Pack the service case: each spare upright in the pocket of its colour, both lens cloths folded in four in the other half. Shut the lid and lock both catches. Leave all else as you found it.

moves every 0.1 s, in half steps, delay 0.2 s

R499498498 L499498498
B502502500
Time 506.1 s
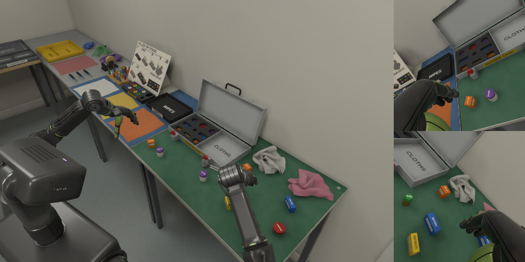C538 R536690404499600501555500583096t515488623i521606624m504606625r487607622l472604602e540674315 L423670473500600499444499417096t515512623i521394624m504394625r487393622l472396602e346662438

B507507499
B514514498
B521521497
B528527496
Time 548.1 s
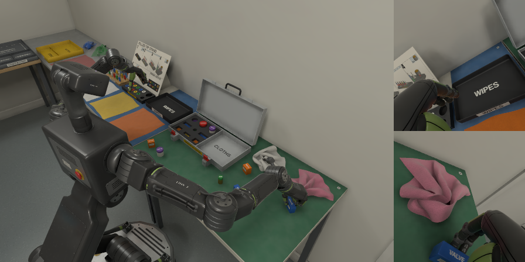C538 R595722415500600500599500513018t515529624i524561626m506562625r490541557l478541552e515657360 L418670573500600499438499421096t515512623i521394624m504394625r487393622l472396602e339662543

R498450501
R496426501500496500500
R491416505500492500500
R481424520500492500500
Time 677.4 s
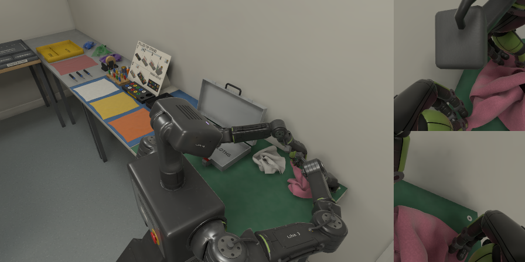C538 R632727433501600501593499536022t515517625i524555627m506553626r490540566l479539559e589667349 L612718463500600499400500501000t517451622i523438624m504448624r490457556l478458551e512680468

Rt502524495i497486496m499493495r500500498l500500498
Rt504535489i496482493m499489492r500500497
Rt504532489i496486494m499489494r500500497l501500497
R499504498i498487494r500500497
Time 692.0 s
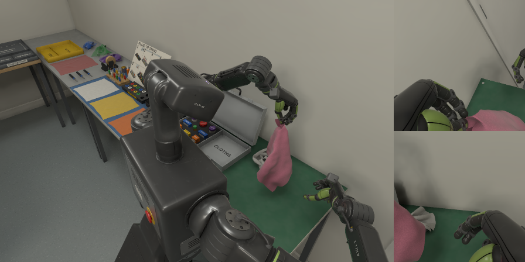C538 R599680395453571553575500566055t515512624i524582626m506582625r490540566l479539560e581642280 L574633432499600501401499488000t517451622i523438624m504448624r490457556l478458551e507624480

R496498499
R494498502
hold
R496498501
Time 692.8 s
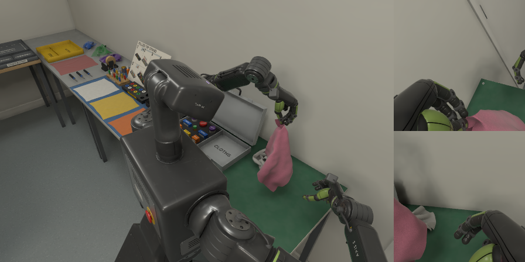C538 R598680395453571553575500566055t515512624i524582626m506582625r490540566l479539560e581642280 L574633432500600500401500488000t517451622i523438624m504448624r490457556l478458551e507625480

hold
hold
hold
hold
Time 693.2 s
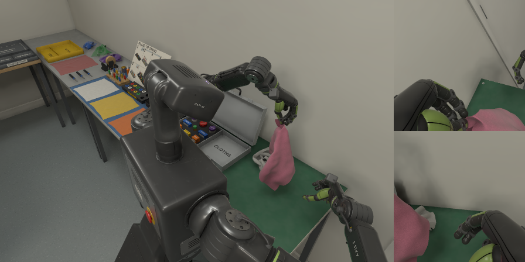C538 R598680395453571553575500566055t515512624i524582626m506582625r490540566l479539560e581642280 L574633432500600500401500488000t517451622i523438624m504448624r490457556l478458551e507625480

hold
hold
hold
hold
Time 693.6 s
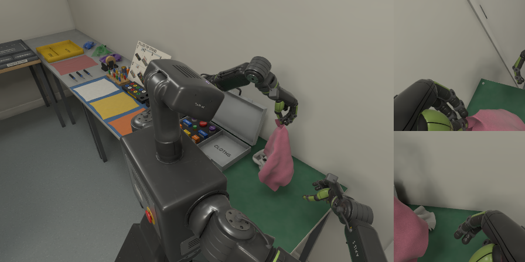C538 R598680395453571553575500566055t515512624i524582626m506582625r490540566l479539560e581642280 L574633432500600500401500488000t517451622i523438624m504448624r490457556l478458551e507625480

hold
hold
hold
hold
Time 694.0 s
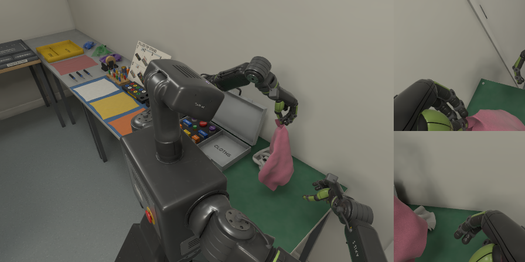C538 R598680395453571553575500566055t515512624i524582626m506582625r490540566l479539560e581642280 L574633432500600500401500488000t517451622i523438624m504448624r490457556l478458551e507625480

hold
hold
hold
hold
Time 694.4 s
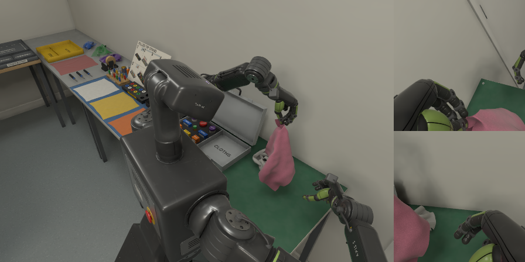C538 R598680395453571553575500566055t515512624i524582626m506582625r490540566l479539560e581642280 L574633432500600500401500488000t517451622i523438624m504448624r490457556l478458551e507625480

hold
hold
hold
hold
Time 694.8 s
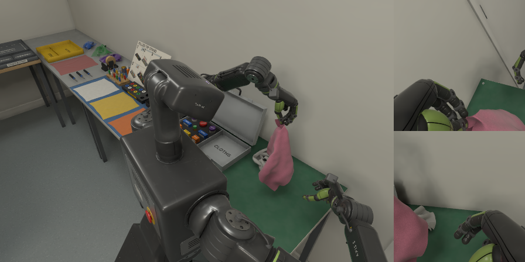C538 R598680395453571553575500566055t515512624i524582626m506582625r490540566l479539560e581642280 L574633432500600500401500488000t517451622i523438624m504448624r490457556l478458551e507625480

hold
hold
hold
hold
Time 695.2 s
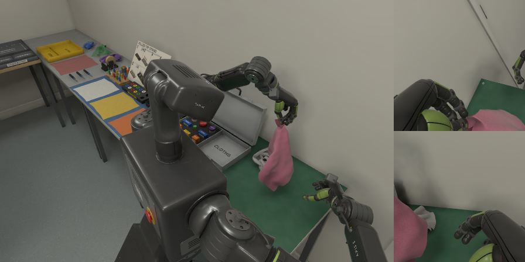C538 R598680395453571553575500566055t515512624i524582626m506582625r490540566l479539560e581642280 L574633432500600500401500488000t517451622i523438624m504448624r490457556l478458551e507625480

hold
hold
hold
hold
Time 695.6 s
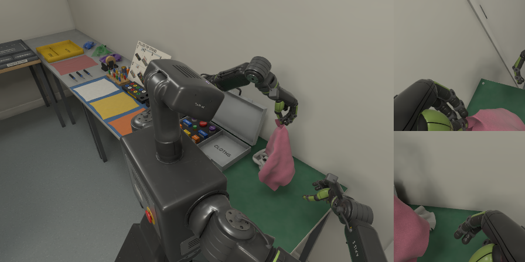C538 R598680395453571553575500566055t515512624i524582626m506582625r490540566l479539560e581642280 L574633432500600500401500488000t517451622i523438624m504448624r490457556l478458551e507625480

hold
hold
hold
hold
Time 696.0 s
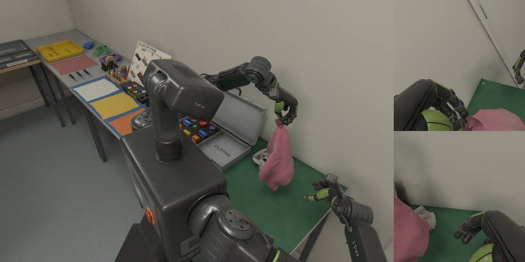C538 R598680395453571553575500566055t515512624i524582626m506582625r490540566l479539560e581642280 L574633432500600500401500488000t517451622i523438624m504448624r490457556l478458551e507625480

hold
hold
hold
hold
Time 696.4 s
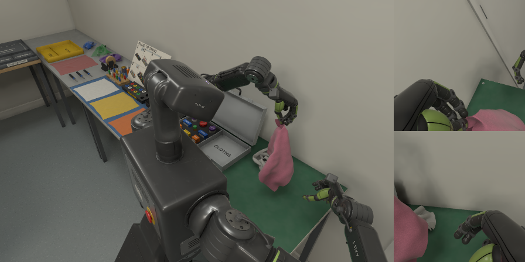C538 R598680395453571553575500566055t515512624i524582626m506582625r490540566l479539560e581642280 L574633432500600500401500488000t517451622i523438624m504448624r490457556l478458551e507625480

hold
hold
hold
hold
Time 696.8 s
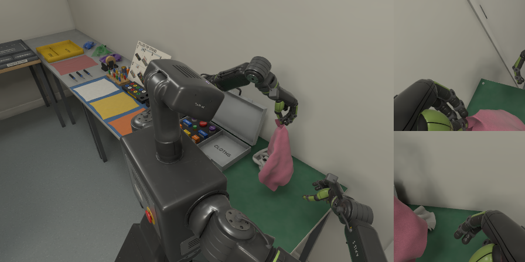C538 R598680395453571553575500566055t515512624i524582626m506582625r490540566l479539560e581642280 L574633432500600500401500488000t517451622i523438624m504448624r490457556l478458551e507625480

L498498501500502500500
L498498501500506500500
L496498499500514500500
L496498499500522500500
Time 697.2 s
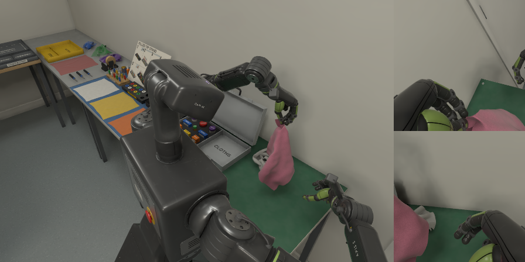C538 R598680395453571553575500566055t515512624i524582626m506582625r490540566l479539560e581642280 L574633432500600501401500489000t517451622i523438624m504448624r490457556l478458551e507625480

L496498499500526500500
L498498499500530500500
L497498497498532499500
L498498499498532499500
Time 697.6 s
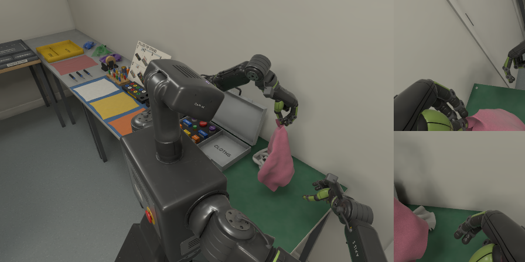C538 R598680395453571553575500566055t515512624i524582626m506582625r490540566l479539560e581642280 L574633432500600501400500506000t517451622i523438624m504448624r490457556l478458551e506626481

L496498499500532500500
L496498499500532500500
L498498499500532500500
L498498499500532500500
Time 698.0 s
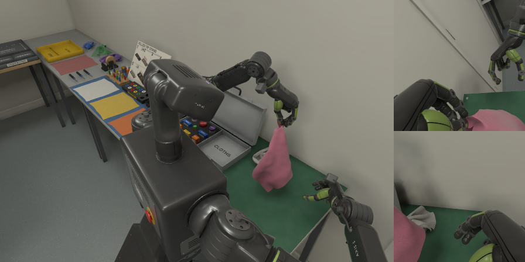C538 R598680395453571553575500566055t515512624i524582626m506582625r490540566l479539560e581642280 L574633431500600500404500529000t517451622i523438624m504448624r490457556l478458551e505629481

L497498497500532500500
L495498497500532500500
L496498499500532500500
L496498499500532500500
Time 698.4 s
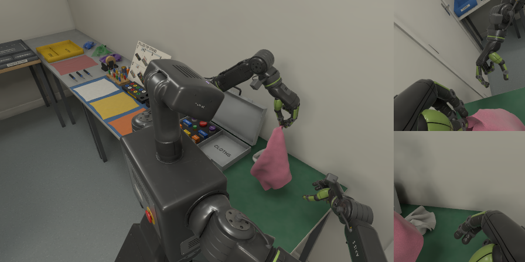C538 R598680395453571553575500566055t515512624i524582626m506582625r490540566l479539560e581642280 L574633431500600500414500551000t518451622i523438624m504448624r490457556l478458551e506630481

L498498499500532500500
L498498499500532500500
L498498499500530500500
L495500497500530500500
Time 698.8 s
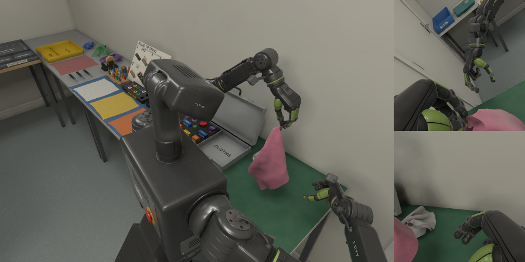C538 R598680395453571553575500566055t515512624i524582626m506582625r490540566l479539560e581642280 L574633430500600500429500570000t518451622i523438624m504449624r490457556l478458551e508631479

L495498497500532500500
L498498499500532500500
L498498499500532500500
L496498499500532500500
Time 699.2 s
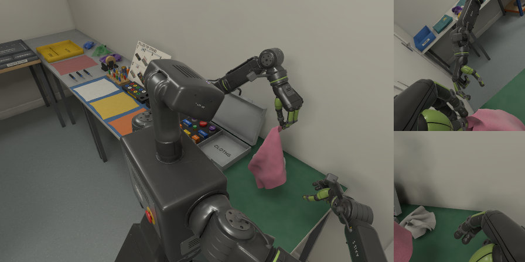C538 R598680395453571553575500566055t515512624i524582626m506582625r490540566l479539560e581642280 L574633430500600500447500585000t518450622i523438624m504449624r490457556l478458551e510631477

L496498499500532500500
L498498499500528500500
L498498499500524500500e507484494
L496498499500518500500
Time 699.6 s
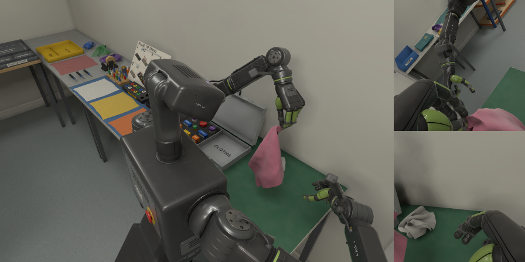C538 R598680395453571553575500566055t515512624i524582626m506582625r490540566l479539560e581642280 L574633430500600500469500595000t518450622i523438624m504449624r490457556l478458551e514631474

L496498501500512500500e500486500
L496496499
L496498501
hold
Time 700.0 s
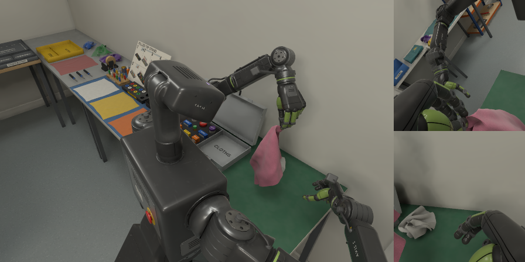C538 R598680395453571553575500566055t515512624i524582626m506582625r490540566l479539560e581642280 L574633429500600500480500598000t518450622i523438624m504449624r490457556l478458551e515628473

hold
hold
hold
hold
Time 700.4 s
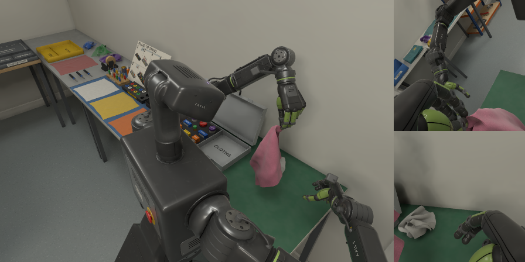C538 R598680395453571553575500566055t515512624i524582626m506582625r490540566l479539560e581642280 L574633429500600500480500598000t518450622i523438624m504449624r490457556l478458551e515627473

hold
hold
hold
L495498504
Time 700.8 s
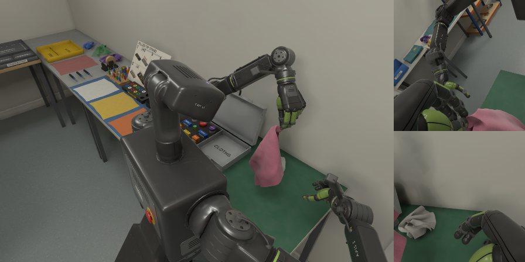C538 R598680395453571553575500566055t515512624i524582626m506582625r490540566l479539560e581642280 L574633429500600500480500598000t518450622i523438624m504449624r490457556l478458551e515627473

hold
L496498501
hold
hold
hold
